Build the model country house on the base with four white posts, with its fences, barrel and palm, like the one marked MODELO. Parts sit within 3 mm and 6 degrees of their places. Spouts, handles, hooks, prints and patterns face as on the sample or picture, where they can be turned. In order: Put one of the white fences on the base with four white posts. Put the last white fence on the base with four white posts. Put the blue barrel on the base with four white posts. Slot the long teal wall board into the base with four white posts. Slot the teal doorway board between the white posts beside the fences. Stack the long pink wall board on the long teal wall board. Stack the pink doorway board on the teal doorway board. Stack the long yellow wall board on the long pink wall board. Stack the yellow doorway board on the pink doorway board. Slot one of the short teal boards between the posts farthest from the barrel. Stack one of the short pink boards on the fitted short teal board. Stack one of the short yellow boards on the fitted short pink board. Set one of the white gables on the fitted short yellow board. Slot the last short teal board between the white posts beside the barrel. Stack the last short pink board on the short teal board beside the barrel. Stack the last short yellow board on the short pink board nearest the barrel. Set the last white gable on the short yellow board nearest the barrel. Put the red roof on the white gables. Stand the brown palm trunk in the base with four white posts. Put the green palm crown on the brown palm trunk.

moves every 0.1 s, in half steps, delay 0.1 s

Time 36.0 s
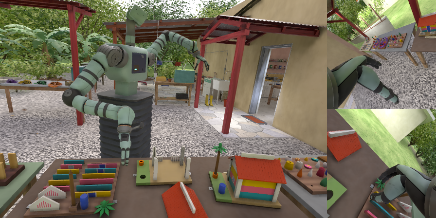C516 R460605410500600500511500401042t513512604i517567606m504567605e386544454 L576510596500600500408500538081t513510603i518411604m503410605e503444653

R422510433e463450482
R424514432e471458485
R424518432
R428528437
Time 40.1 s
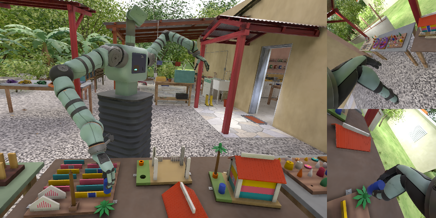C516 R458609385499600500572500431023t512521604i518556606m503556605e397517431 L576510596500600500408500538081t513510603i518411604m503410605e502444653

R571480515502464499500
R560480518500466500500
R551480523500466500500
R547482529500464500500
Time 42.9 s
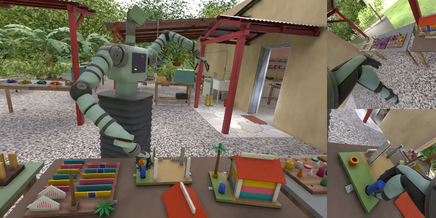C516 R482625429500600501589500545023t512521604i518556606m503556605e409537437 L576510596500600500408500538081t513510603i518411604m503410605e503444653

R500500500505500496500
R501506502
R500512500
R498510501
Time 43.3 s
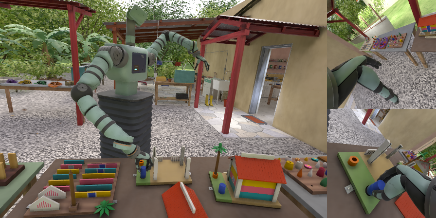C516 R482627429502600503589497545023t512521604i518556606m503556605e410539438 L576510596500600500408500538081t513510603i518411604m503410605e503444653

R498504501
R498500501
hold
hold
R498506501501500497500t502511498i499490497
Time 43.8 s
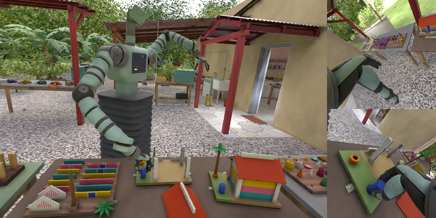C516 R482629429502600503589497545023t512521604i518556606m503556605e410540439 L576510596500600500408500538081t513510603i518411604m503410605e503444653

R499514503t501508499i499493498m501498500
R499508503501500497500t500503500i500497500m500499500
R500498500499500498500t500500499i500501500m500501500
Rt500499500i500502500m500502500
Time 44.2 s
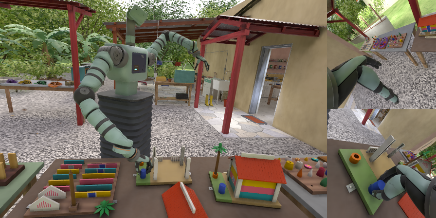C516 R482631429503600503589495545024t512520605i518556606m504556605e411542440 L576510596500600500408500538081t513510603i518411604m503410605e503444653

Rt500498500i500502500m500502500
Rt500498500i500503500m500503500
Rt500495500i500507500m500506500
Rt500493500i500509499m500508500
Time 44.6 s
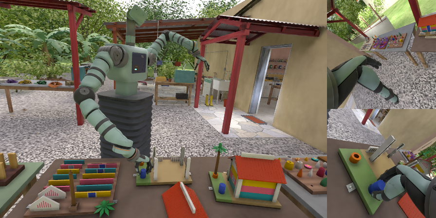C516 R482631429503600503589496545028t512518605i518558606m504558605e411542441 L576510596500600500408500538081t513510603i518411604m503410605e503444653

Rt500495500
Rm500504500
Ri500501500
R498484501e495486489
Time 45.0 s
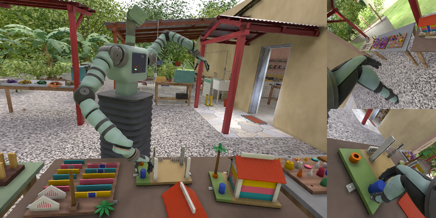C516 R482631429503600503589495545042t512512605i518567605m503566605e411542441 L576510596500600500408500538081t513510603i518411604m503410605e503444653

R498460501e485468478
R497440499500508500500t500507500i500495500m500494500e474452473
R498430496500522500500t500512500i500489500m500489500
R495432494500530500500t500509500m500491500
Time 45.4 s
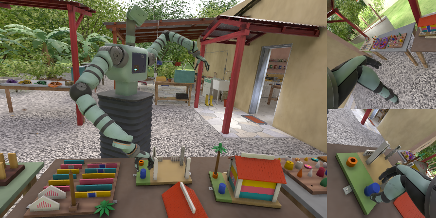C516 R482622429503600502591496541037t512515605i518565605m504564605e406532435 L576510596500600500408500538081t513510603i518411604m503410605e503444653

R496436491502534499500t501505499i500497499m500499499
R495446485503534501500t500501500i500498500m500498500
R495454476501534502500m500499500
R494462469501534502500t500504499i500495500m500497500
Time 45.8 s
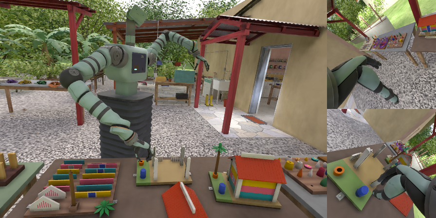C516 R481609426503600502599496516023t513522604i518558605m503558605e404517429 L576510596500600500408500538081t513510603i518411604m503410605e503444653

R492472464501534502500t500501500i500498500
R491478462500534500500t500503500i500498500e503468492
R490484456500536500500t501505499i500497499m500498499e477504507
R486494447500536500500t500499500i500499500m500500501e471528514
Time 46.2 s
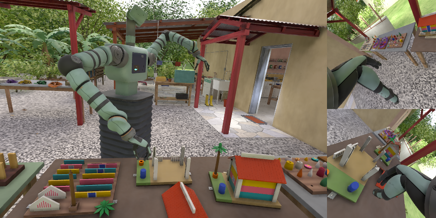C516 R480604419503600502600497494019t513524604i518555605m504556605e405509426 L576510596500600500408500538081t513510603i518411604m503410605e503444653

R484502439500536500500t500503499i500497499m500499500e476534516
R483508437500536500500t500498501i500501501e484534514
R482514442498536501500m500499500e487538515
R478516449499536503500e485538516
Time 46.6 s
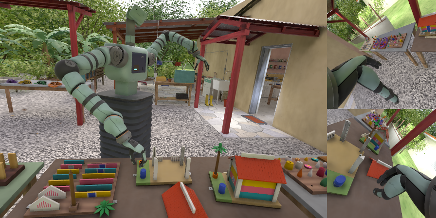C516 R477605405503600502593497464016t513525604i518553605m504555605e400517430 L575510596500600500408500538081t513510603i518411604m503410605e503444653

R472514456499536503500i500501500e481540520
R466514465498536501500
R462514476498536501500
R457516485500534500500
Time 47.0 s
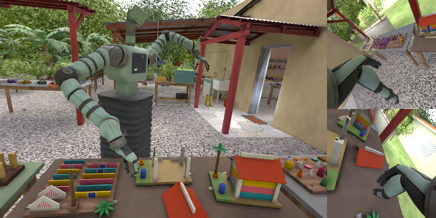C516 R470609395502600501580499440018t513524605i518554606m504554605e395525435 L576510596500600500408500538081t513510603i518411604m503410605e503444653

R451516494500534500500
R446516503498536501500
R443518511498536501500
R436518519499534503500
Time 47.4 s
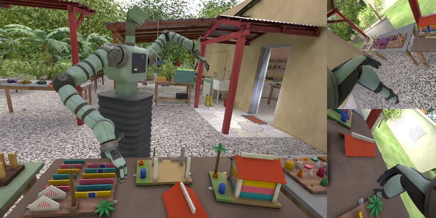C516 R459613394502600500561499420018t513524605i518554606m504554605e387533444 L576510596500600500408500538081t513510603i518411604m503410605e503444653

R427520528499532503500
R423522534500532500500
R424524536500534500500
R431526533499534503500
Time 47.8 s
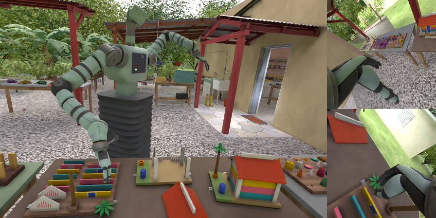C516 R443618400501600500538500408018t513524605i518554606m504554605e377540457 L576510596500600500408500538081t513510603i518411604m503410605e503444653

R444526527499534503500
R461528521500530500500
R477530513500520500500
R488524508501510502500
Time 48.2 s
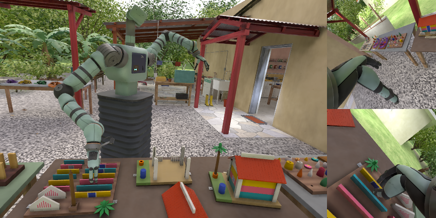C516 R432625405501600500516500401018t513524605i518554606m504554605e375546467 L575510596500600500408500538081t513510603i518411604m503410605e503444653

R495512503501504502500
R500502500
hold
hold
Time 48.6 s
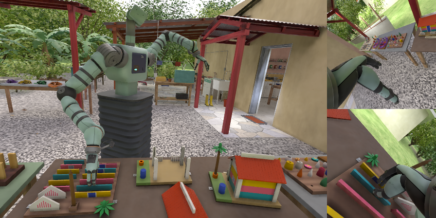C516 R431628406500600500512500401018t513524605i518554606m504554605e376548468 L576510596500600500408500538081t513510603i518411604m503410605e503444653

R500512500
R500528500t500504500i500496500m500497500
R501532502t500506500i500494500m500495500e517512499
R502526499i500494500m500495500
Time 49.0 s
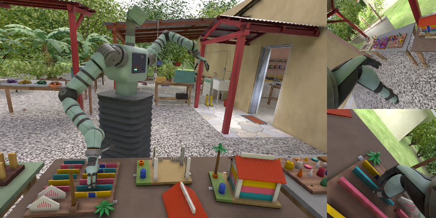C516 R431632406500600500513500401015t513526605i518553606m504553605e377549468 L575510596500600500408500538081t513510603i518411604m503410605e503444653

R500516500t500506500i500494500m500495500
R500506500t500505500i500494500m500495500
Rt500505500i500494500m500495500
Rt500500499i500499499
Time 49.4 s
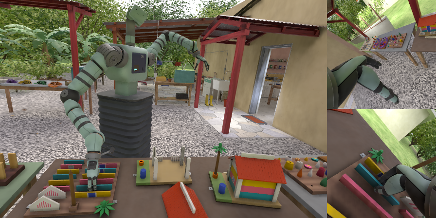C516 R431635406500600500513500401003t513531605i518547607m503547606e380551468 L576510596500600500408500538081t513510603i518411604m503410605e503444653

Rt500506498i499495498m500499499
Rt501511496i499493497m500498498
R500496500t501515495i499493497m500498498
R501490502i500494497
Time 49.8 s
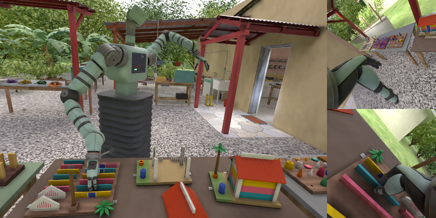C516 R431635406500600500513500401002t513530605i517544606m503546605e380551468 L576510596500600500408500538081t513510603i518411604m503410605e503444653

R501472502t501514495i500494497
R503456501i500494497
R513454500i499494497
R531456496
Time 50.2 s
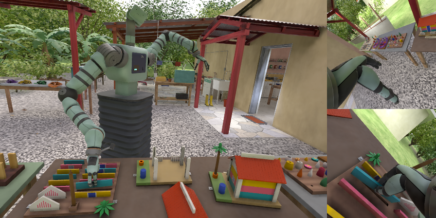C516 R432629406500600500513500401002t512531605i518544606m503547605e377549468 L575510596500600500408500538081t513510603i518411604m503410605e503444653

R561456493
R585458493e542518476
R593460496e552522475
R596460501e559526481
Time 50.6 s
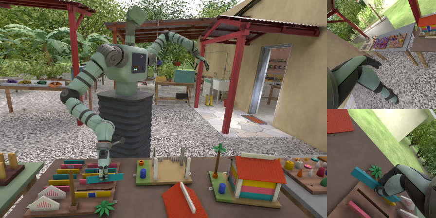C516 R449619405500600500513500401002t511531605i517544606m503547605e385551463 L576510596500600500408500538081t513510603i518411604m503410605e503444653

R596458510e563526488
R594458517e565528492
R592460525t504513496i500495497e567528497
R589460529e572526502
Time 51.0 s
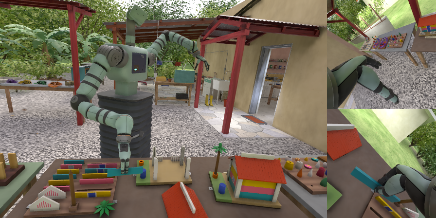C516 R468612407500600500512500401002t511531605i517544606m503547605e396556462 L576510596500600500408500538081t513510603i518411604m503410605e503444653

R589458533e573522505
R588460536e577522508
R587462539e578520512
R586462541e582516514
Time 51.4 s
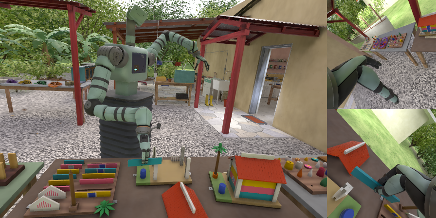C516 R488603415500600500512500401002t512530605i517544606m503547605e412561463 L576510596500600500408500538081t513510603i518411604m503410605e503444653

R587462543e585510515
R587468543e586504517
R581480541e579500518
R573492536e569496514
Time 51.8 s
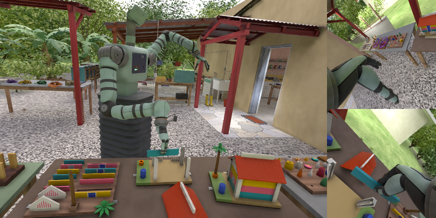C516 R508596424500600500512500401002t512530605i517544606m503547605e430564466 L576510596500600500408500538081t513510603i518411604m503410605e503444653

R548512526
R521524512
R506518504
hold
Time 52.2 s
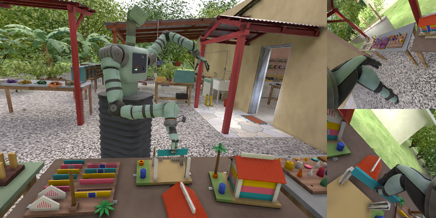C516 R517600429500600500512500401002t512530605i517544606m503547605e441563468 L576510596500600500408500538081t513510603i518411604m503410605e502445654

hold
R497498499
hold
R497500499499508498500
R497502499499514498500
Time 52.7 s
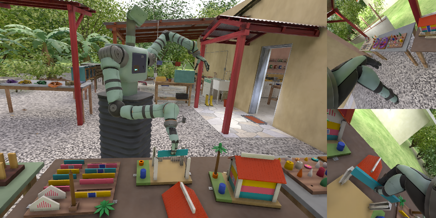C516 R517600429500600500512500401002t512530605i517544606m503547605e441563468 L576510596500600500408500538081t513510603i518411604m503410605e502445654

R496502497498516496500
R496504497496516497500
R497506499497510499500
R499506498
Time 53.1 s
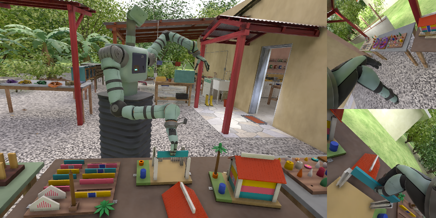C516 R517602428502600498500498400002t512530605i517544606m503547605e443564471 L576510596500600500408500538081t513510603i518411604m503410605e502445654

R497510499
R497514499
R497508499
hold
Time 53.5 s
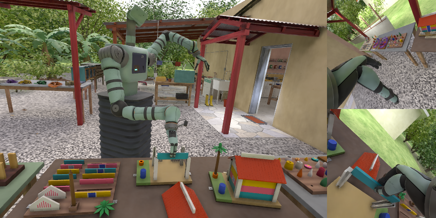C516 R517605428502600498500498400002t512530605i517544606m503547605e443564471 L576510596500600500408500538081t513510603i518411604m503410605e502445654

R498498501
hold
R497500499
R497516499
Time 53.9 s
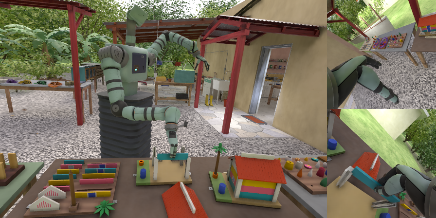C516 R517605428502600498500498400002t512530605i517544606m503547605e443564471 L576510596500600500408500538081t513510603i518411604m503410605e502445654

R498534501
R498552501e502496490
R500566500
R497576499
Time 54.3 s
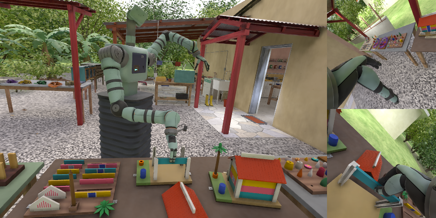C516 R517614428502600498500498400002t512531605i517544606m503547605e444563470 L576510596500600500408500538081t513510603i518411604m503410605e502445654

R497578499
R497562499
R497540499t503511497i500497499m500498500
R498518501t501504499i500499500m500499500
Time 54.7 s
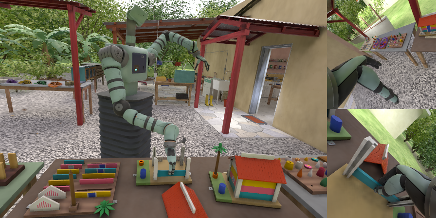C516 R517630428502600498500498400002t512530605i517544606m503547605e448562470 L576510596500600500408500538081t513510603i518411604m503410605e502445654

R498502501t500499500i500501500m500501500
Ri500501501m500502500
Rt500498500i500502501m500502500
Rt500498500i499503501m500503500
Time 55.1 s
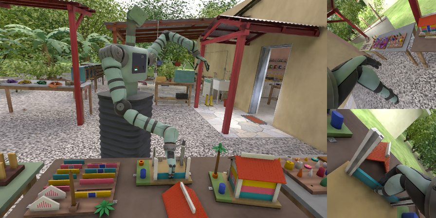C516 R517631428502600498500498400005t512529605i518545606m503548605e448562470 L576510596500600500408500538081t513510603i518411604m503410605e502445654

Rt500495500i499507500m500506500
Ri500512500m500506500
Rt501497499i501510500m500504500
Ri501504499
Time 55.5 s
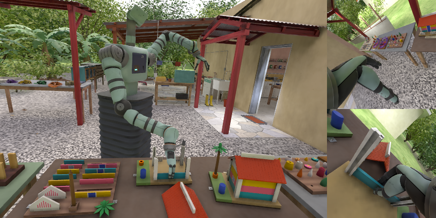C516 R517632428502600498500498400014t512525605i517551607m503553605e448562470 L576510596500600500408500538081t513510603i518411604m503410605e502445654

R497496499
R497482499i500498499
R497458499
R496434500e478504495
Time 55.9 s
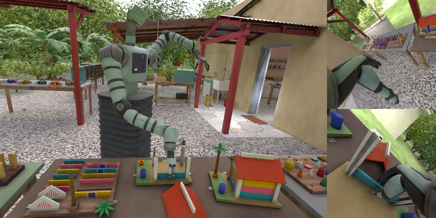C516 R517629428502600498500498400018t513524604i518555606m503555605e446562470 L576510596500600500408500538081t513510603i518411604m503410605e502445654

R492414502500498500500e473506495
R481404502500496500500e468508502
R466406503501496502500e463512506
R446420503501496502500
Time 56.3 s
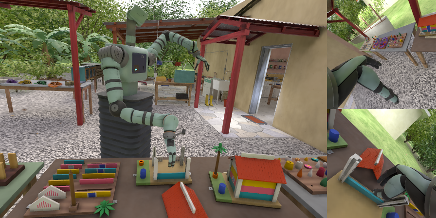C516 R514610428502600498502498400018t513524604i518554606m503555605e438564470 L576510596500600500408500538081t513510603i518411604m503410605e502444654

R425440505501496502500
R410466507501496502500
R402494509501496502500e408506511
R400512508e400498508
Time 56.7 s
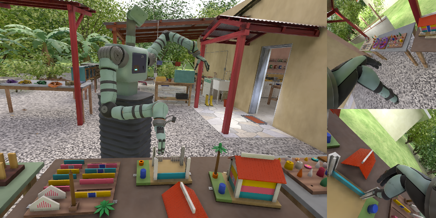C516 R500600429502600499504499400018t513524604i518554606m503555605e426567473 L576510596500600500408500538081t513510603i518411604m503410605e502444654

R400520508501498502500e400490508
R401524507
R401526507500498500500
R402524509500496500500
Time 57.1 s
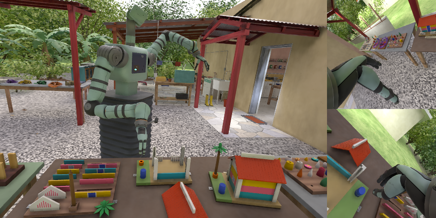C516 R475605431501600499507499400018t513524604i518554606m503555605e398564475 L576510596500600500408500538081t513510603i518411604m503410605e503444653

R402524509e406460507
R401524507501498502500e411452504
R403524506501496502500e417448506
R404526508e423446510
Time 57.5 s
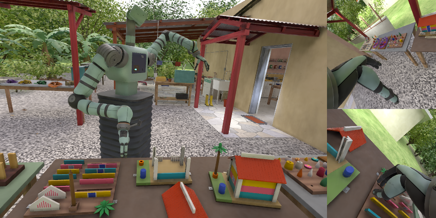C516 R456610433501600499509499400018t513524604i518554606m503555605e382556477 L576510596500600500408500538081t513510603i518411604m503410605e503444653

R404528508501498502500e430446511
R410536507501496502500e443452511
R421548506e461464512
R444550504
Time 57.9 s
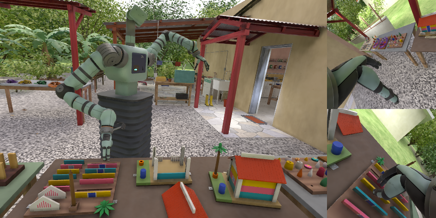C516 R435617435500600500512500401018t513524604i518554606m503555605e367545479 L575510596500600500408500538081t513510603i518411604m503410605e503445653

R472546502
R489532501
R498512501
hold
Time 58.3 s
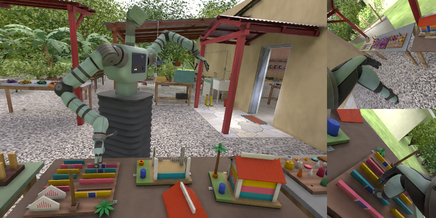C516 R427627435500600500512500401018t513524604i518554606m503555605e365544481 L575510596500600500408500538081t513510603i518411604m503410605e503444653

hold
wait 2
R501498497
hold
R502498499
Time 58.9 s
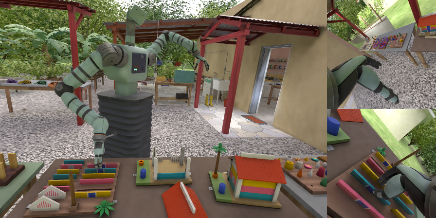C516 R428627435500600500512500401018t513524604i518554606m503555605e366544481 L575510596500600500408500538081t513510603i518411604m503410605e503444653

hold
hold
R500500500
R500514500
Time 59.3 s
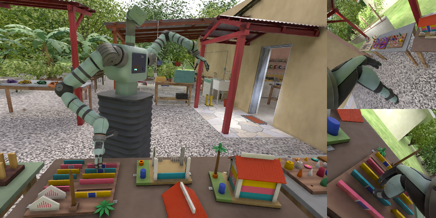C516 R428628435500600500512500401018t513524604i518554606m503555605e366544481 L575510596500600500408500538081t513510603i518411604m503410605e503444653

R500528500t500502500i500496500m500497500
R500532500t500504500i500494500m500495500
R500528500i500494500m500495500
R500516500t500504501i500494500m500494500
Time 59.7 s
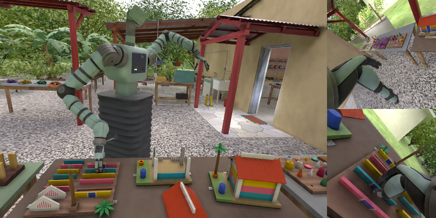C516 R428634435500600500512500401011t513527604i518550606m503550606e369548482 L575510596500600500408500538081t513510603i518411604m503410605e503444653

R500506500t500504501i500494500m500494500
Rt500504500i500494500m500494500
Rt500506499i500495499m500495499
Rt500505498m500499499
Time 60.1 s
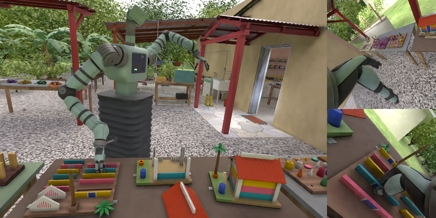C516 R428635435500600500512500401003t513529605i518545606m503545606e369548482 L575510596500600500408500538081t513510603i518411604m503410605e503444653

Rt501509497i499494497m500498498
R500496500t501513495i499492496m501497497
R500490500m501496498e495492494
R500472500t501512496e488484493
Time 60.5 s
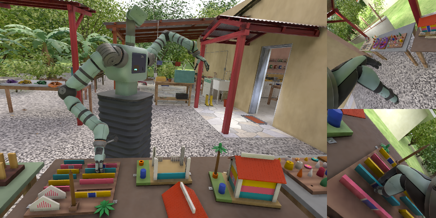C516 R428635435500600500512500401002t513531604i518545605m504545605e369548481 L575510596500600500408500538081t513510603i518411604m503410605e503444653

R503456501e482480495
R514454498
R533458495500498500500
R558458492
